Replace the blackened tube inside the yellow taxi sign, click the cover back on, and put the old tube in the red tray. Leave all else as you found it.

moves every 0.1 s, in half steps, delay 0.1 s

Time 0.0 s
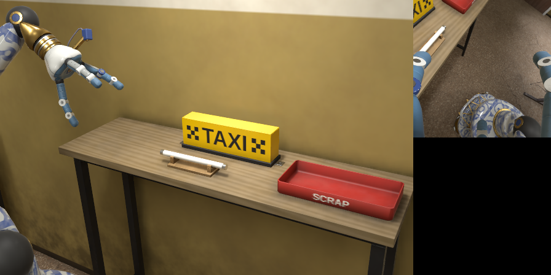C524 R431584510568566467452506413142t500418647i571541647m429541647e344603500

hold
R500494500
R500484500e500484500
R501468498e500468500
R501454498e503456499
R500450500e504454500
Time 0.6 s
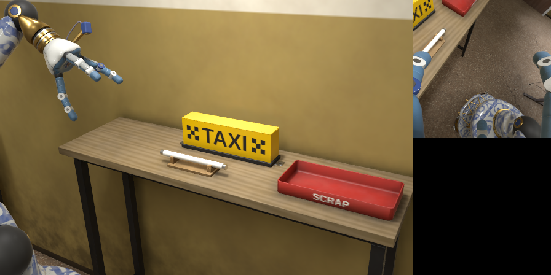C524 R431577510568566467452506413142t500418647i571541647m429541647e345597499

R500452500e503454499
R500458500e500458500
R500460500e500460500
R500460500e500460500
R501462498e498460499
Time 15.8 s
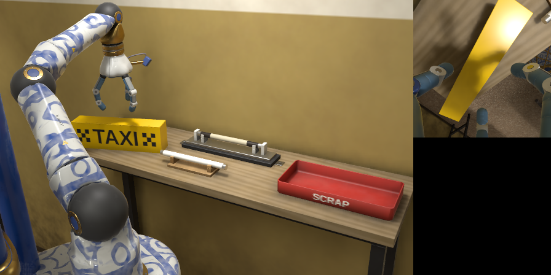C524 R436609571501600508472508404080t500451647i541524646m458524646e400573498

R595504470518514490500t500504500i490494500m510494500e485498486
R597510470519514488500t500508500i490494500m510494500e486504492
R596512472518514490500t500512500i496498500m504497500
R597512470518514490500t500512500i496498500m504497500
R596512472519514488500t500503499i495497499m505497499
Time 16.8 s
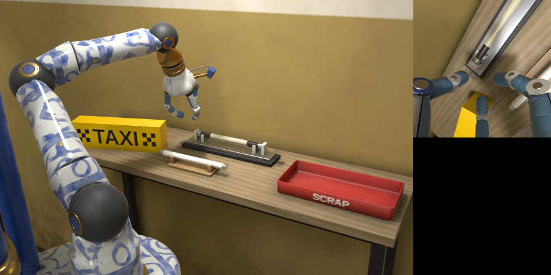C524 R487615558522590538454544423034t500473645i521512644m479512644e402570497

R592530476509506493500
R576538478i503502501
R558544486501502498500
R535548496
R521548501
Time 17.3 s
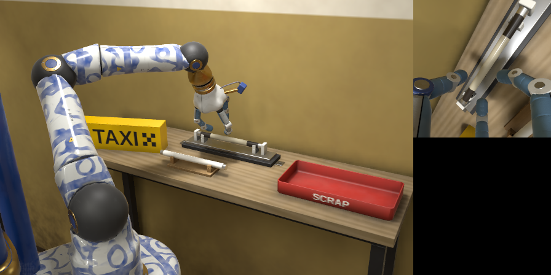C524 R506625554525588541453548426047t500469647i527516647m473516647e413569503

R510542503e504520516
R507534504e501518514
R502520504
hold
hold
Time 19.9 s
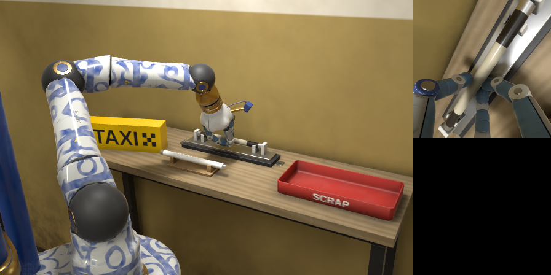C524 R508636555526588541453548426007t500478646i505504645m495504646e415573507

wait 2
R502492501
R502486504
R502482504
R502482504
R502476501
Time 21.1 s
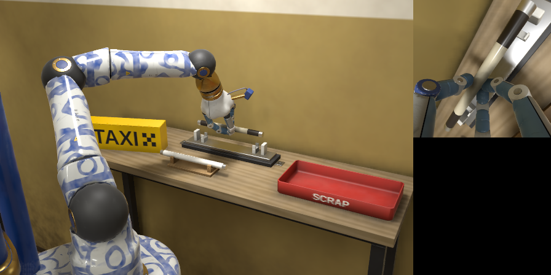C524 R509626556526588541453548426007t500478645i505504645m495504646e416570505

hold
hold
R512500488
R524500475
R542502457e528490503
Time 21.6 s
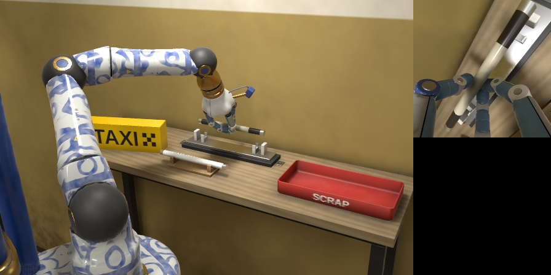C524 R511626554526588541453548426007t500478645i505504645m495504646e417569505

R555504444e540488503
R566504432e553482501
R569504427
R571504428
R572504427499500497500
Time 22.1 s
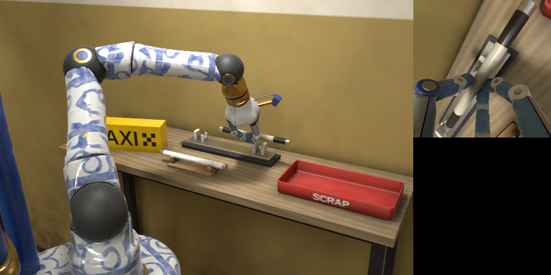C524 R529627537526587541453549426007t500478645i505504645m495504646e432564505

R572502427
R570502426e573494495
R572504427
R571504428
R571504428
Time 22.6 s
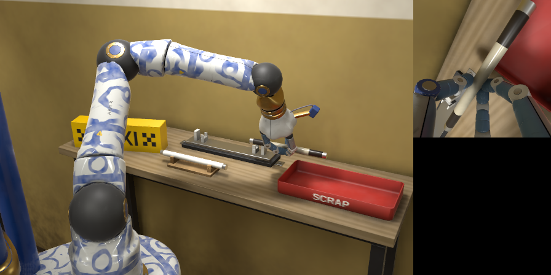C524 R548628517526587541454549426007t500478645i505504645m495504646e452562502

R572504427
R571504428
R569502427
R564502431501498498500
R558502439
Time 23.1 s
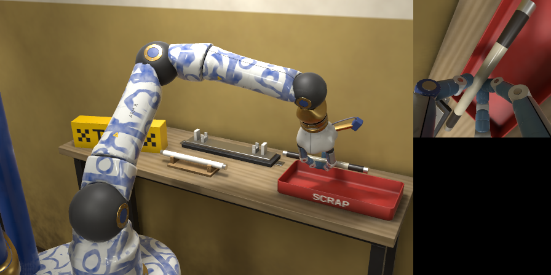C524 R567629498526587541454549426007t500478645i505504645m495504646e474563496

R543502456
R528502473
R513500489
hold
hold
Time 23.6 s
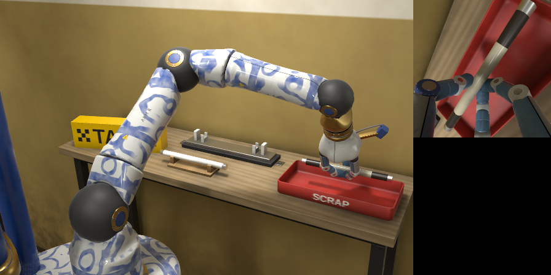C524 R574630492526587542455549426007t500478645i505504645m495504646e482565492

R497514501498502503500
R496530502497502510500
R497538505496502514500
R496540507496502514500
R495532504498502508500
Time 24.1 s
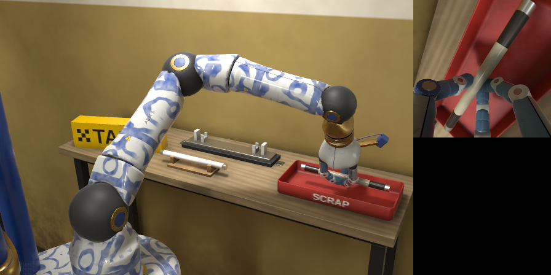C524 R573637493519590539449543425007t500478645i505504645m495504646e485569494

R497522501
R498510499
hold
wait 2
R500502500t500524487i473483475m527483474
Rt500510495i492495491m508494491
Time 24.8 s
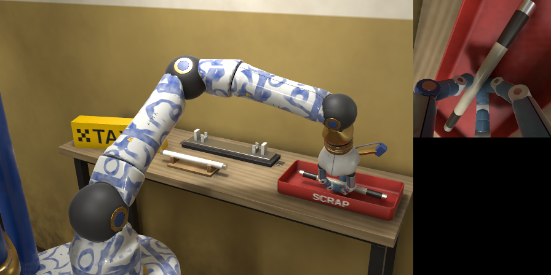C524 R573641493519590538449542425007t500478645i505504645m495504646e485571495

Rt500492500i517509500m483509500
Rt500486501i526514501m474514501
R500500500t500484501i526513503m474513502
Rt500491501i516508502m485508502
Rt500498501i511507502
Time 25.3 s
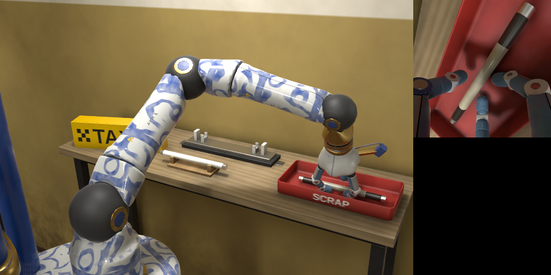C524 R573641493519590539449543425049t500464646i525514645m472516646e485570495

Rt500501500i509507502m497502501
Rt500501500i509507502
R501502498i509507503
R501484498i509508502m498502500
R497464501i509508502
R484440507i502503501m501500500
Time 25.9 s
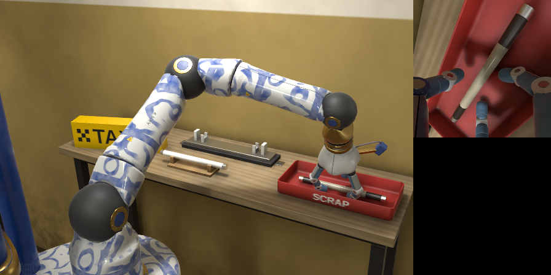C524 R573638493519590538449542425060t500464647i535521647m468519647e485569494

R466430514i497497500
R437452527i495496499e432468515
R412482538500498500500e410472525
R402498544498498499500
R400502543498498499500i499499500
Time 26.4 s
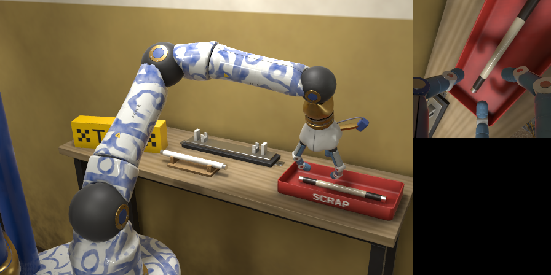C524 R557627499520590539449543425057t500464647i532519646m469518647e465561498

R397504543
R398504542500498500500
R400502543e392500510
R400502543498498499500e392510510
R399504544e389516506
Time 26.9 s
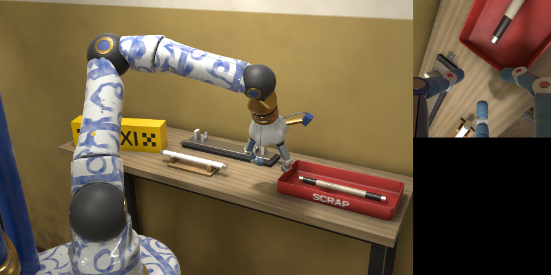C524 R531627510521590539451544425057t500464647i532518647m469518647e435559500

R400504543e391522500
R403504542500498500500e394528495
R400502543e392534489
R400502543498498499500e393542485
R400502543e397546478
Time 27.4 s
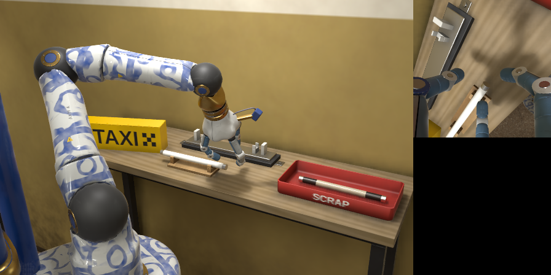C524 R504628521522590539452545424057t500464647i532518647m469518647e406567498

R405502541e407544472
R418502535500500500500e424542471
R441502525e446532477
R460502516500498500500
R483502509
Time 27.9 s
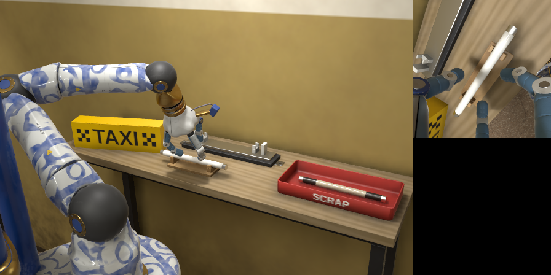C524 R483628529524589538453545424057t500464647i532518647m469518647e388577491

R495500504
hold
hold
R501514503t500503500i498499500m502498500
R501528505500502500500t500505500i496498500m504497500
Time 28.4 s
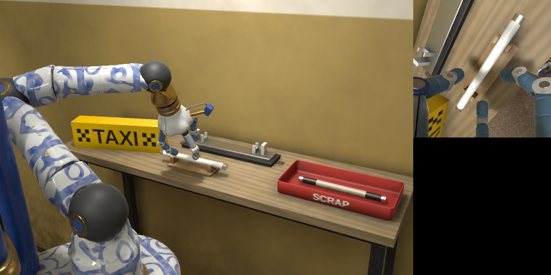C524 R481629530523590538454545423056t500464647i532518647m469518647e387577491

R501536505t500505500i496498500m504497500
R501536505t500505500i496498500m505498500
R503532507t500505500i496498500m505498500e500514512
R504524505t500505500i496498500m505498500
R503512502t500505500i496498500m504497500
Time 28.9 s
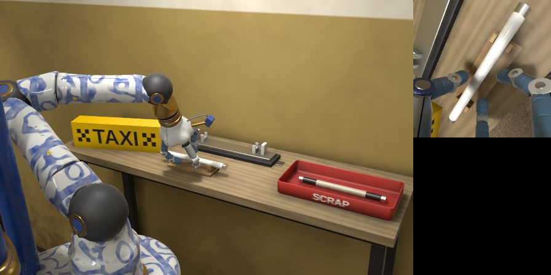C524 R482638532523590538453544424042t500472647i526515646m475515647e388580494

R500504500t500505500i496498500m504497500
Rt500505500i496497500m504497500
Rt500499500i496497500m505497500
Ri496497500m505497500
Rt500498500i496498500m505497500
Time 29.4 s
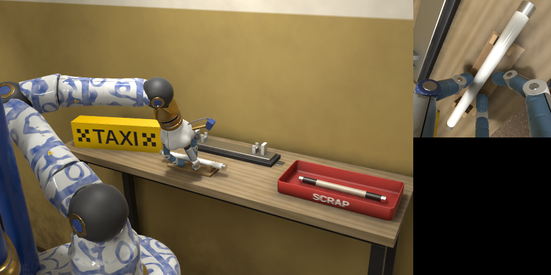C524 R482639532523590538453545424029t500476647i520511647m482510647e388580494

Ri496498500m505497500
Ri496498500m505497500
Ri496498500m505497500
Ri496498500m505497500
Ri496498500m505497500
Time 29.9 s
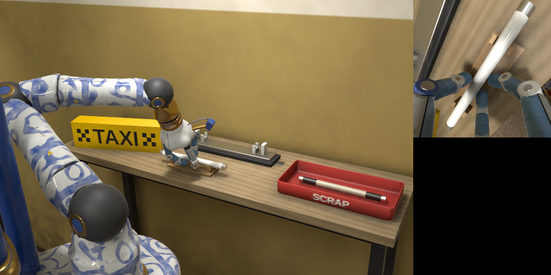C524 R482639532523590538453545424021t500475647i514508647m489506647e388580494

Ri496497500m505497500
Ri495497500m506497499
Ri495497500m505497499
Ri495497500
Ri495497500
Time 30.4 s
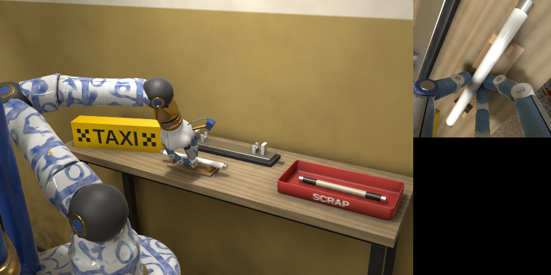C524 R482639532523590538453545424012t500474647i509505647m494504648e388580494

Rt500507497i492496495m509494494
Rt500519492i480489484m522487483
R500498500t500528485i470483471m533481469
R500484500t500529484i468482469m535480466
R502466501
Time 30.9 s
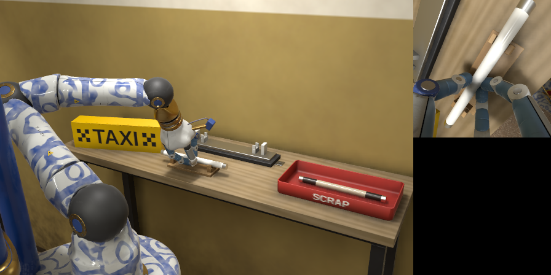C524 R482639532523590538453545424007t500477646i505502645m496502646e388580493

R509448508
R520440517e523482509
R542456535503502499500e542486527
R563482550e559488542
R573496558504500498500e567490547
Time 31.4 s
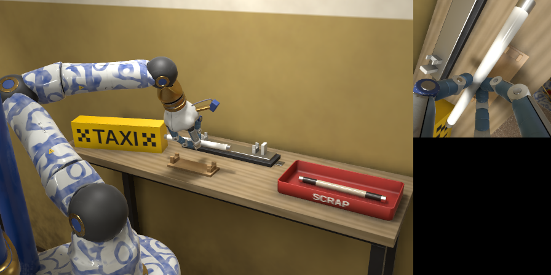C524 R488627538524589538452545424006t500477646i506502645m496502646e396576498

R573498558504500498500e567494545
R569500556504502498500e563500538
R562502549504502498500e558504532
R546500537504500498500e542504523
R531500523504500498500e526504515
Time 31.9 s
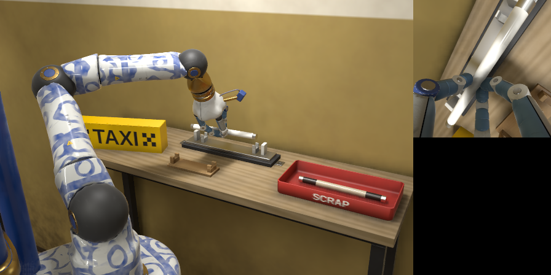C524 R506627552525588539452547425006t500477646i506502645m496502646e412576508

R516500512
hold
R500500500
hold
R500502500
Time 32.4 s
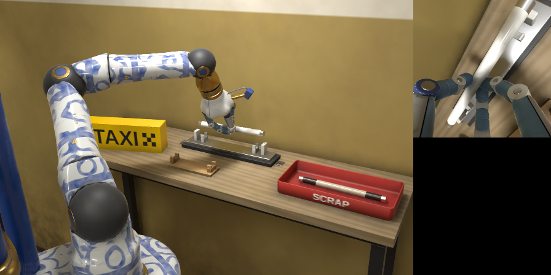C524 R509627555526588541453548426006t500477646i506502645m496502646e414576509

R497510501501500498500
R496520502499500497500
R496522502
R496518502
R496512502
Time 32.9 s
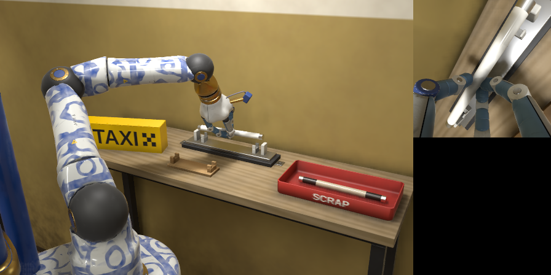C524 R508631555527587540453548426006t500477646i506502645m496502646e413578509

R496510502
R497510501501500503500
R498512499502500504500
R500516500504500505500m533481467
R501516498504500505500
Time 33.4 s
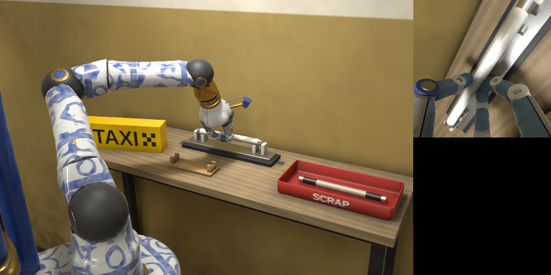C524 R507634555525587541452549427006t500477646i506502645m496502646e413578510

R501510498
R500504500
hold
R500500500
hold
R500506500
R500514500
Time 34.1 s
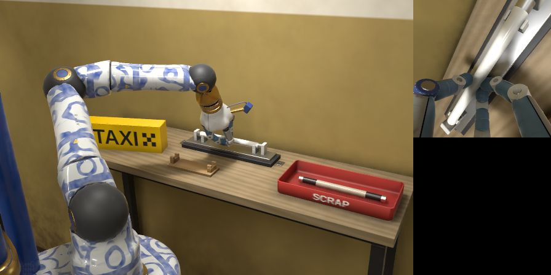C524 R507636555524587543452549427006t500477646i506502645m496502646e414578510

R500516500
R502518501
R502516501
R502512501496500502500i469484471
R501504503
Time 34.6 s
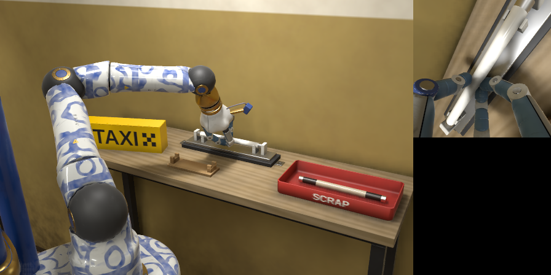C524 R507636555524587543452550428007t500476646i506501645m496501646e414578510

R502496501
R502494501
hold
hold
Re497508505
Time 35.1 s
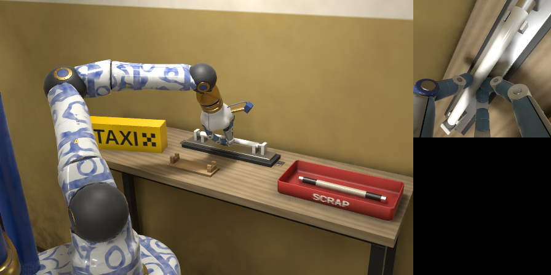C524 R508636555524588542451548427006t500478645i506503645m496503646e414577510

Re497522512
Re496536519
Rt500522489i474485477m528483475e495540520
R499500502t500509496i489494493m512493492
Rt500499500i500499500m499500500e500498500
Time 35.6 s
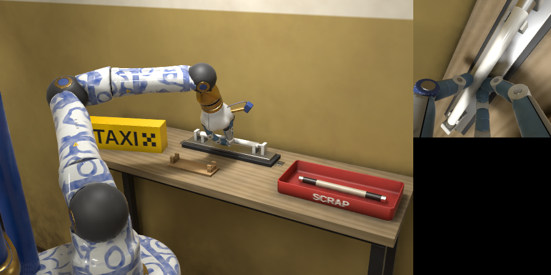C524 R508636555524588542451548427007t500478645i506503646m496503647e413585514

R500502500t500499500i501500500m499500500
Rt500498500m499500500
Ri501500499m499500499
Rt500495500i505502499m495502499
Rt500487500i515508500m486507499
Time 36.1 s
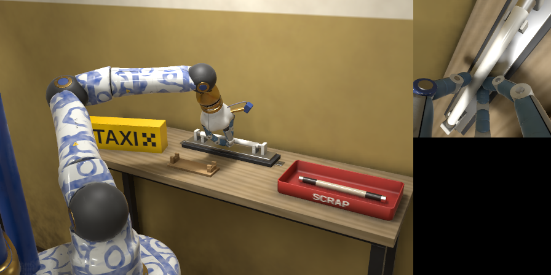C524 R507636555524588542452548427014t500474646i509505646m493505646e413584513

Rt500482501i521512501m475513500
Rt500482501i522513501m476513501
R500498500t500483500i519512500m479512500
R500482500t500483500i518511500m483510500
R500462500t500489500i515509500
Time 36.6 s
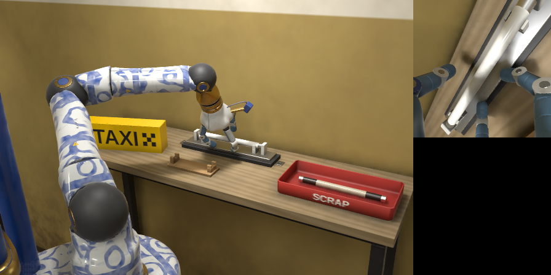C524 R508635556524588542451548427077t500446647i537521646m463522647e413583513

R493438500t500496500i508504500
R482420503t500502500i502501500
R454430507496494502500t500504500e477480477
R423452512491488504500t500504500e461492476
R405470518489486503500t500504500e450500475
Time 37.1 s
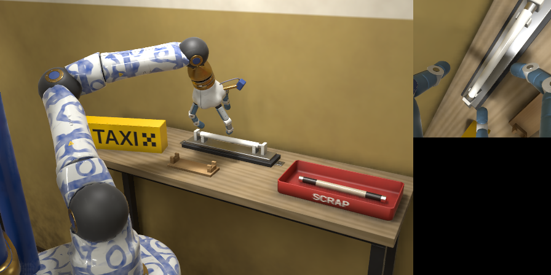C524 R498618557521589540454546424088t500445647i544525646m457525647e409578507

R398478518489486503500t500504500e446504473
R395484519488486504500
R395484519488486504500
R396484517488484504500
R396484517490484505500
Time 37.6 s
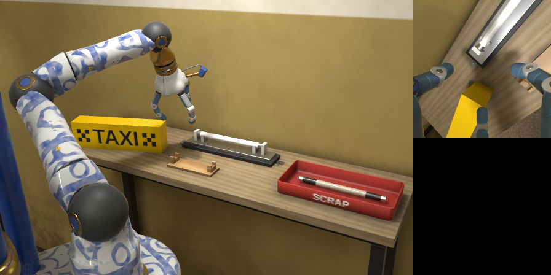C524 R470613561515593533464536414086t500449647i544525646m457525647e395578499

R396484517490486505500e469506477
R396484517488486504500e472508481
R397488520488484504500e478504482
R397490520487484506500
R401500518
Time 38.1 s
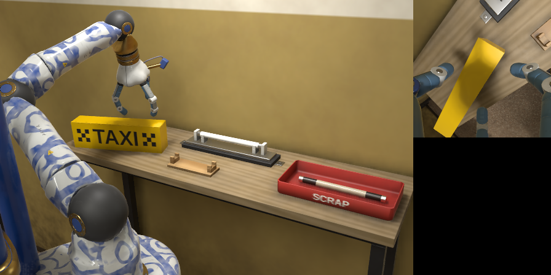C524 R442609565508597524475526407086t500449647i544525646m457525647e388580493

R406508516e469526486
R425512513e470540496
R450512510e480540507
R476508504e490526505
Re498510503
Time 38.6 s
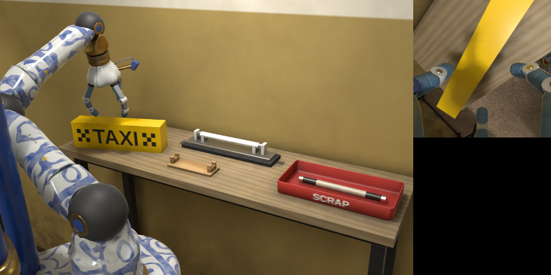C524 R425612568507597523476524406086t500449647i544525646m457525647e382588492

R500500500
hold
R500502500t500498500i502501500m497501500
R502508504495500501500t500493500i507504500m493504500
R504514509486500503500t500487500i511507500m488507500e522486518
R504524516477500507500t500484500i514508500m486508500e539476528
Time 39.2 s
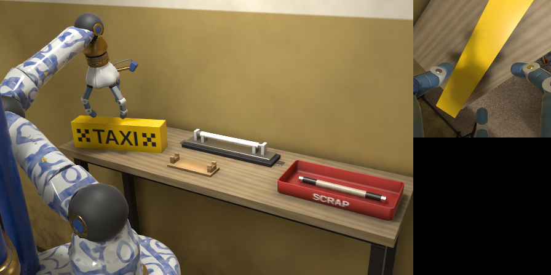C524 R425613568506598521475521406095t500444647i548528647m452528647e384587494

R504532521472500509500t500487500i511507500m489507500e553478536
R504538521475500506500i507504500e548486533
R504542516483500506500e535490523
R503546511e514494508
R502552508e496508502
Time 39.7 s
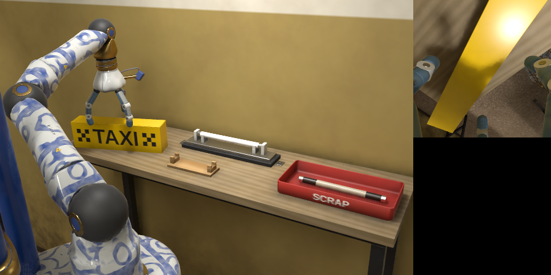C524 R426623572500600500475500403125t500429647i561535647m439535647e394583502

R500550504e487518502
R501544505e489518503
R502526504
hold
hold
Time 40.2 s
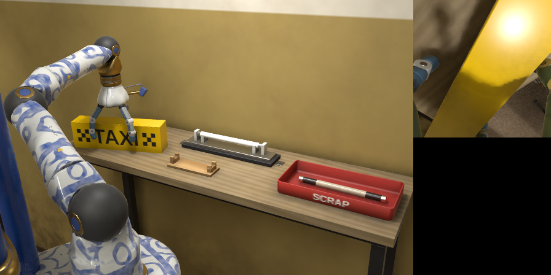C524 R426633574500600500475500403126t500429647i561535647m439536647e392586502

hold
Rt500513501i489493501m512492501
Rt500527503i481489502m518489502
Rt500527502i481489502m519489502
Rt500524500i482489500m518490500
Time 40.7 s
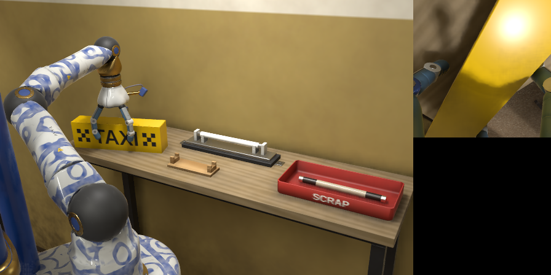C524 R426633574500600500475500403086t500452649i546526649m455526649e392586502

Rt500515498i483490499m517490499
Rt500515497i482489497m518489497
Rt500521495i483488497m516487497
Rt500527492i485485496m515485496
Rt500530492i486483496m513482496
Rt500529492i487482496
